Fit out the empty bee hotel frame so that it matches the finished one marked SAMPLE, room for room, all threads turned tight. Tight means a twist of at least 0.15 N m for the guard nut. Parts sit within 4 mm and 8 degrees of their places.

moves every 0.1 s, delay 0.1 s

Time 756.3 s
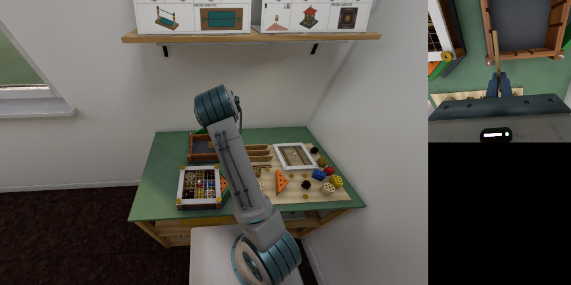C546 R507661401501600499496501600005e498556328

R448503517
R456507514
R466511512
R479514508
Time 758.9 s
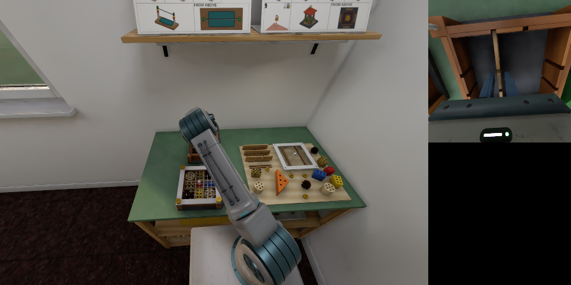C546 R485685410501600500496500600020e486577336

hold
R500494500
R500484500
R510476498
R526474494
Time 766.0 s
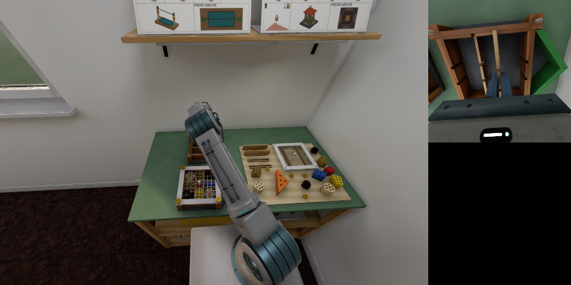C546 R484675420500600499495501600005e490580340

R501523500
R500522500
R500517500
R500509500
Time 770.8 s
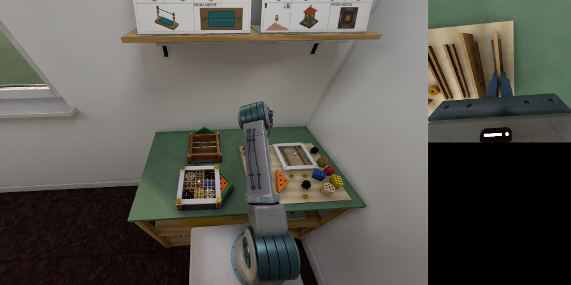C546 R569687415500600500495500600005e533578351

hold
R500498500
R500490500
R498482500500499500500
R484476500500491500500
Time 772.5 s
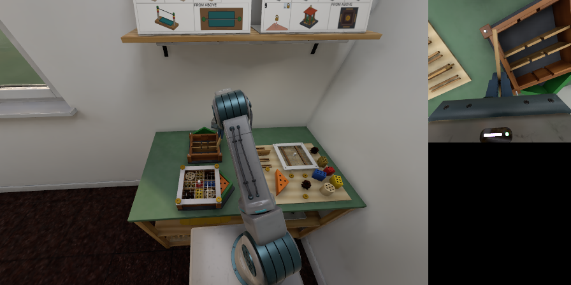C546 R505664415501600500402501519005e508562338

R463505500500481500500
R476509500500489501500
R485509500
R495506500
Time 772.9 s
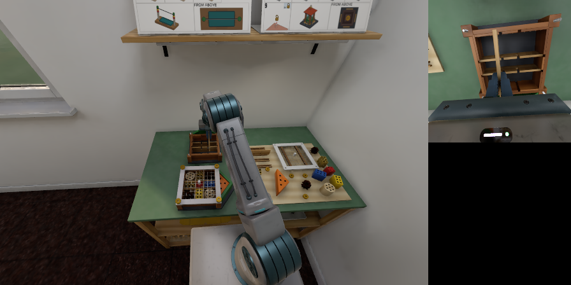C546 R491666415501600500400501495005e504566339

R499502500
hold
hold
R500505500
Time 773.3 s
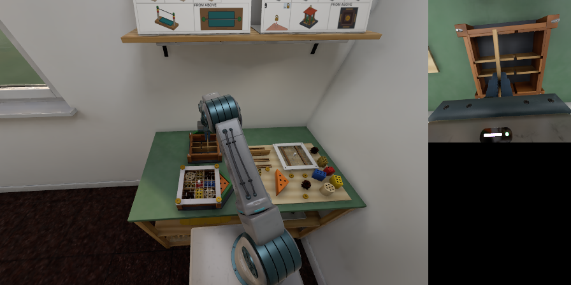C546 R490668415501600500400501495005e504566339

R500511499
R500513499
R500512500
R500512500
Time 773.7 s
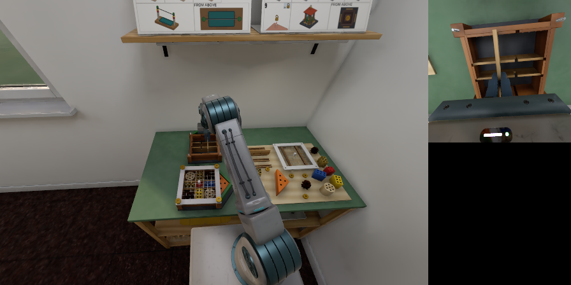C546 R490672415501600500400501495005e504568340

R500515499
R500519499
R500523499
R500522499
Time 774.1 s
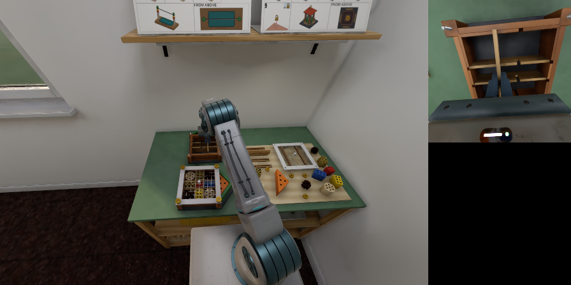C546 R490680415501600500400501495005e503572342

R500518499
R500510499
hold
hold
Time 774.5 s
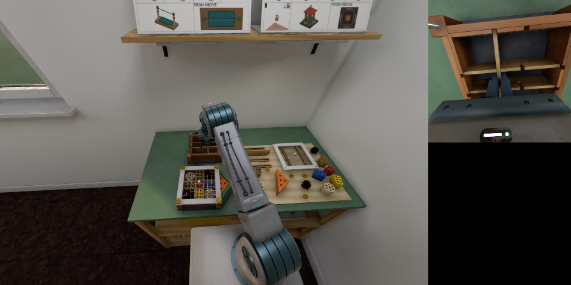C546 R490685415501600500400501495005e503575344

R500500499500500500515
hold
R500500499
hold
R500498500
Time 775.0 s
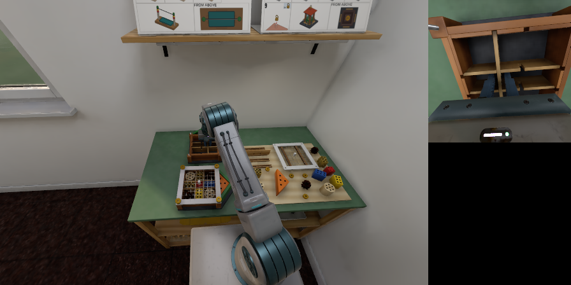C546 R490685415501600500400501495020e503575344

R501490500
R503481500500502499500
R514475498500509500500
R528475495500517500500
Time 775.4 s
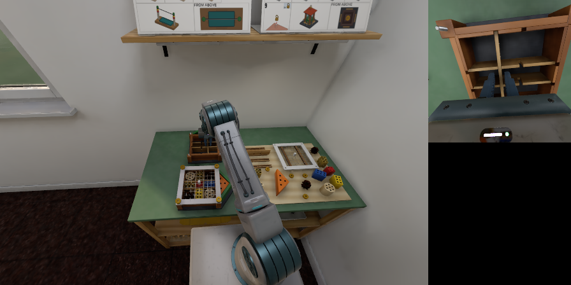C546 R492678414501600500400501501020e504571342

R545480494500525500500
R555486492500531500500
R560491492500535500500
R560494491500535501500e516489497
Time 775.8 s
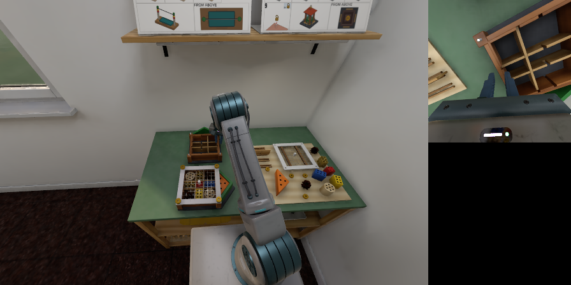C546 R511672411501600500407501537020e509564339

R560497491499535501500
R559498492499535500500
R560499492500535500500
R560500492500535500500
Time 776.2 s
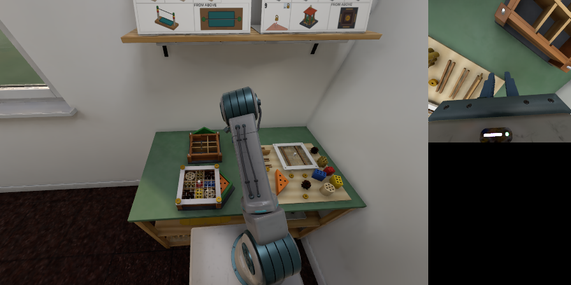C546 R536670408500600500438500579020e517560338

R558503491500534500500
R554506492500531500500
R546508494500526500500
R537510495500519500500
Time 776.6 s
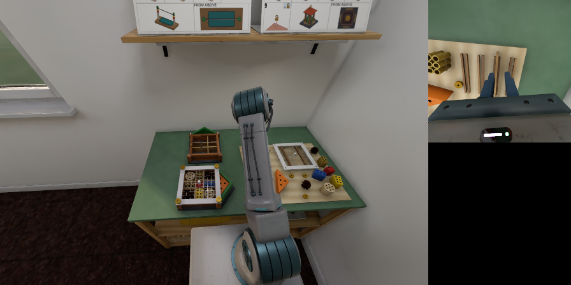C546 R562672404500600500487500599020e527562341

R524512497500510499500
R513512498
R505507499500500500500
hold
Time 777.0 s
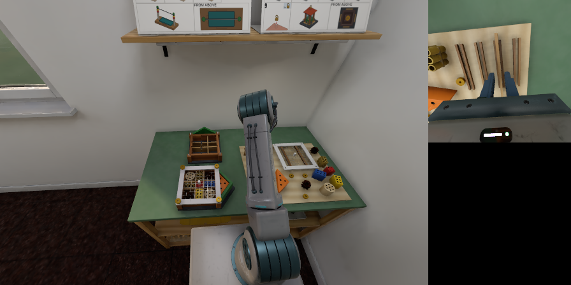C546 R570677402500600500496500600020e530564343

R500500500
hold
R500501500
R501506501
R501512501
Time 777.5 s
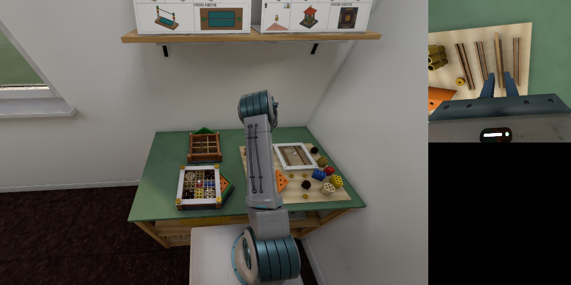C546 R570677402500600500496500600020e531566344

R501516501
R501516500
R500514500
R500512500
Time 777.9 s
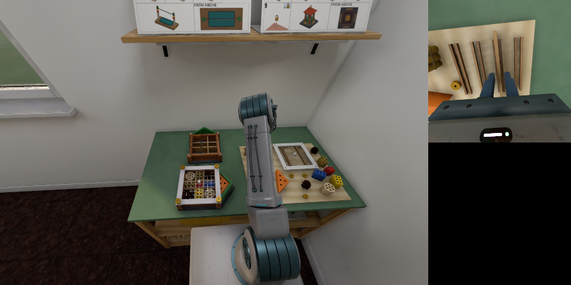C546 R570684403500600500496500600020e532569346

hold
R500502500
hold
hold
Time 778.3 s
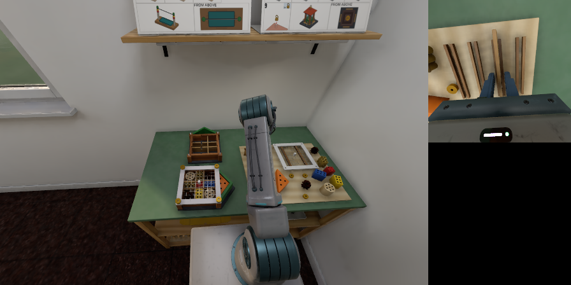C546 R570686403500600500496500600020e532570347

R500500500500500500480
hold
hold
hold
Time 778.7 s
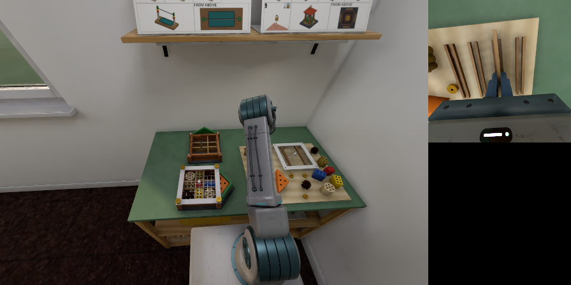C546 R570686403500600500496500600005e532570347

R500499500
R500490500
R498480500500499500500
R487470501500493500500
R473465502500486500500
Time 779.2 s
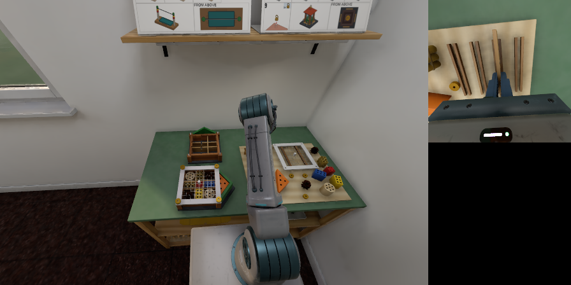C546 R569681403500600500494500600005e531566344

R458467504500479500500
R448472506500474499500
R443478507499471499500
R442481507499470500500
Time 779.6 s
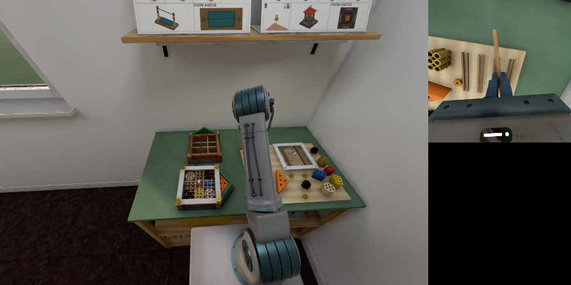C546 R550667405501600500461500592005e521558337

R441484507500469500500
R441487507500469500500e478497492
R440489507500469500500
R439491507500469500500
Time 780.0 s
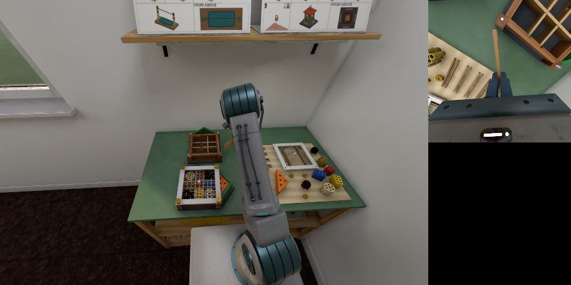C546 R525661409501600500424501565005e513556334

R440494507500469500500
R439497506500469500500
R440502507500469500500
R444506506500472500500
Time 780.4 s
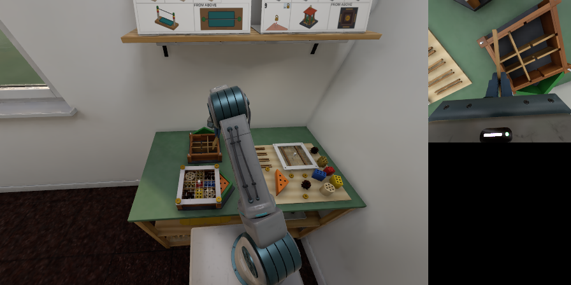C546 R499659412501600500403501524005e505560334

R454512506500479501500
R466516504500486501500
R480517503
R490515501
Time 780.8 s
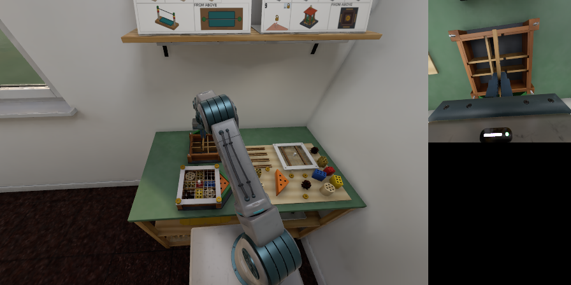C546 R481665414501600499400501496005e499567338

R497509500
R500503500500500500500
hold
hold
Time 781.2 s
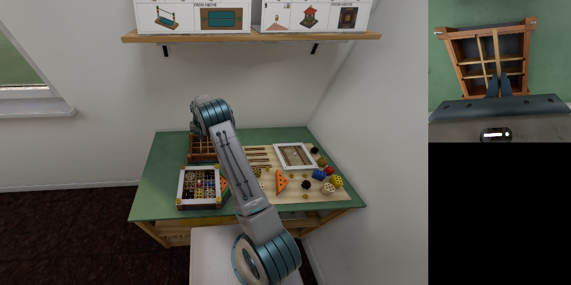C546 R479668414501600500400501496005e499569338

R500505501
R500510501
R500512501
R500511501
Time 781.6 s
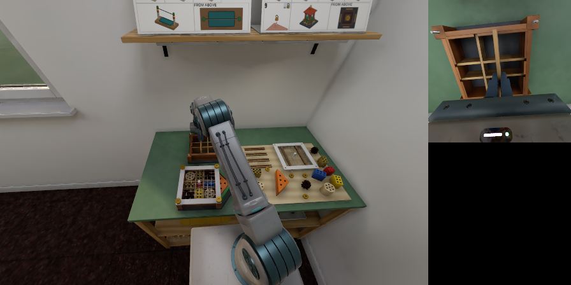C546 R479671415501600500400501496005e498570339

R500512500
R500514500
R501519500
R501523500
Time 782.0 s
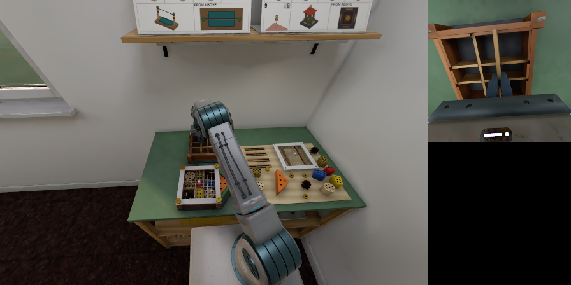C546 R479678415501600500400501495005e498574341

R500522500
R500517500
R500509500
hold
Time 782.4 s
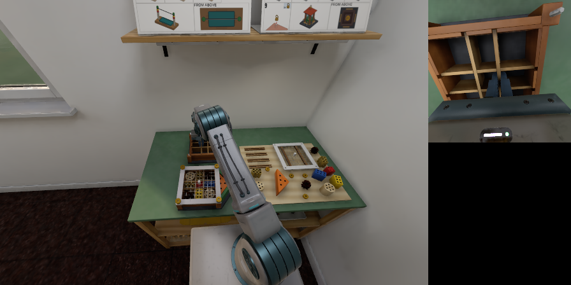C546 R480685415501600500400501495005e497578343

hold
R500500500500500500540
R500500500500500500540
R500500500501500500528
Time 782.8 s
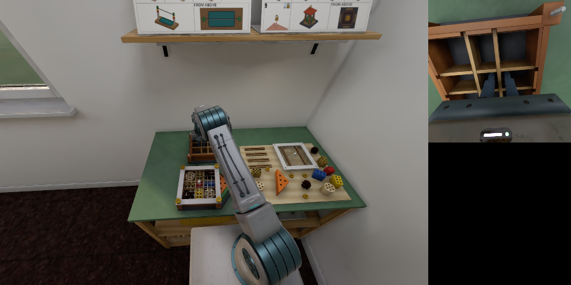C546 R480685415501600499400501495034e497578343

hold
R500494500
R500485500
R509478497
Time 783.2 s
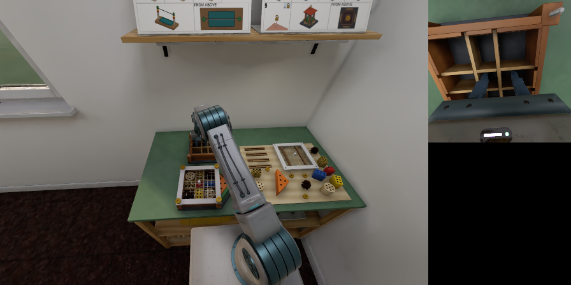C546 R480683415501600500400501495047e497577343

R525477493
R542481490
R553487487
R559492485
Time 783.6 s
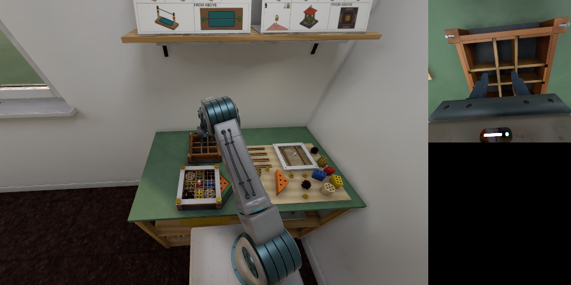C546 R495674411501600500400501496047e506565339

R560494485e527479493
R560495485
R560495485
R561496485
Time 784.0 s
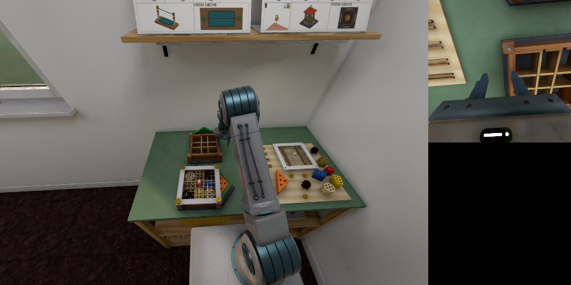C546 R518672405500600500400501496047e515558336

R561496485
R560497484
R560497485
R561498485
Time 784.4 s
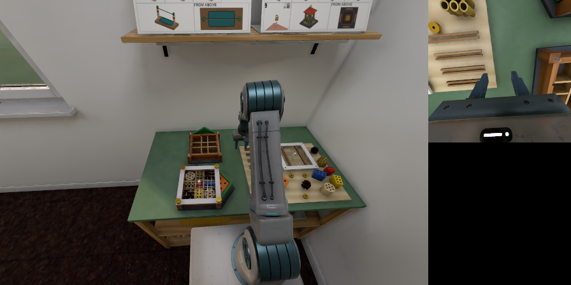C546 R544671398500600500400500496047e529552334

R561498485
R560498485
R560498485
R561498485
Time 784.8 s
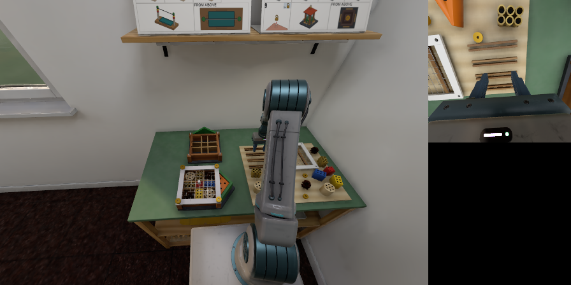C546 R573670390500600500400500496047e546551331

R561499484
R560499484
R560499485
R561500485
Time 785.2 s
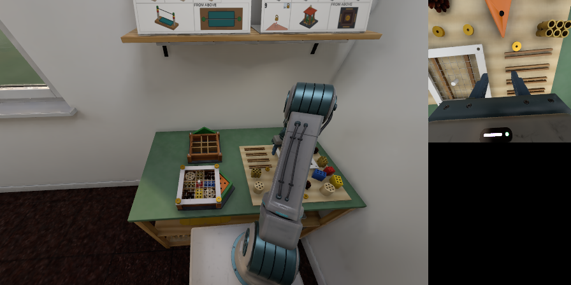C546 R599669383500600500400500495047e561552328

R561500485
R561501485e530513497
R560501485
R560502485
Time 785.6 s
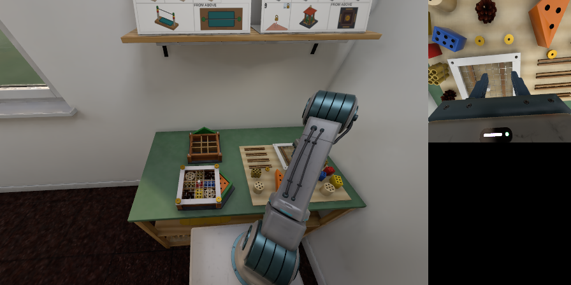C546 R625670376500600500400500495047e574558327

R561502485
R560503485
R557505485
R551506486501501499500
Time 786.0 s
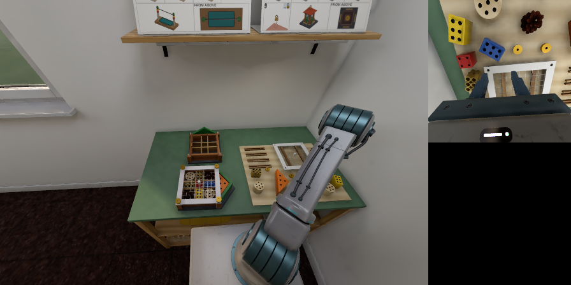C546 R647671371500600500400500496047e585565324

R544507489
R533508492
R522509495500500500500
R512507497
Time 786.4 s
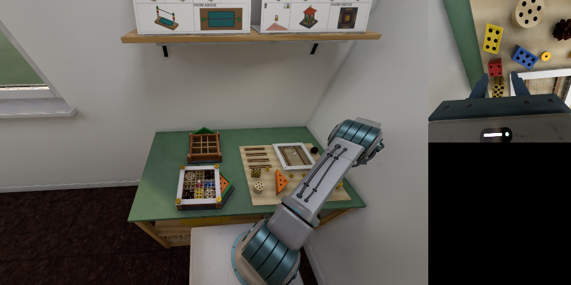C546 R665675366500600500400500496047e598578321

hold
hold
hold
R500500500
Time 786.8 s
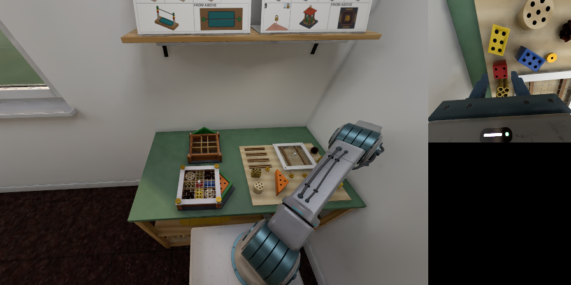C546 R666675365500600500400500496047e599579321

R500502500
R499508500
R498514501500499500500
R499516501
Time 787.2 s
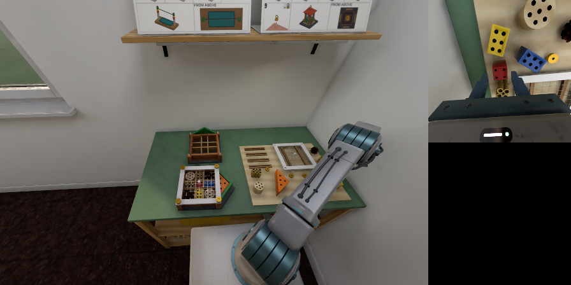C546 R666678365500600500400500496047e599580322

R500515501
R500509500
hold
hold
